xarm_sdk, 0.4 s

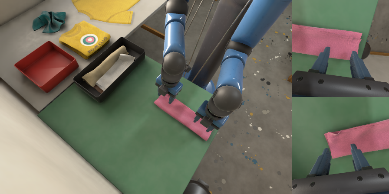R 385 189 855, 0 0 -100, -32 95 0, 50. L 323 369 854, 0 0 -100, -32 95 0, 50. Base. Camera 641 443 1503, -24 -40 -88, -87 50 1
right.set_servo_cartesian([384.9, 189.1, 855.1, -180.0, -0.3, -161.4])
right.set_gripper_position(450)
left.set_servo_cartesian([322.9, 369.0, 854.4, -179.9, 0.0, -161.1])
left.set_gripper_position(449)
base.move(0.0, 0.0, 0.0)

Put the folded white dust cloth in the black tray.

right.set_servo_cartesian([384.3, 189.4, 854.8, -179.9, -0.3, -161.4])
left.set_servo_cartesian([322.7, 369.2, 854.3, -179.8, 0.0, -161.1])
base.move(-0.1, 0.1, 1.5)
